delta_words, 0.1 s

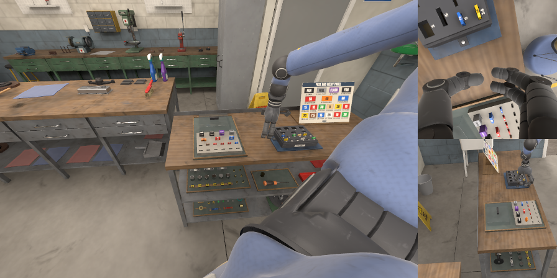R 317 527 658, 1 100 -2, -30 -2 -95, 12, tips 0 -19 159, 15 17 160, -15 16 160. Base. Head -37 40. Camera 612, 0 65 76, 100 0 0

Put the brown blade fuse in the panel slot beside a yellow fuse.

R left 55 down 1 near 5 tipaway 0 close 1t500501500i500500500m500500500 B500500500 E501500
